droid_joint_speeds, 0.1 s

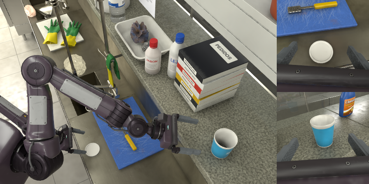R joints 139 -16 110 128 1 -23 45, 319 -681 567, 25 -94 -23, -97 -26 0, 110. L joints 65 20 -124 103 10 -33 -107, 372 -136 108, 39 -68 -62, -87 -50 0, 110. Torso joints 843. Camera -178 -652 1385, 59 21 -78, 32 -95 -1

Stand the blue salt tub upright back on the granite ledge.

done
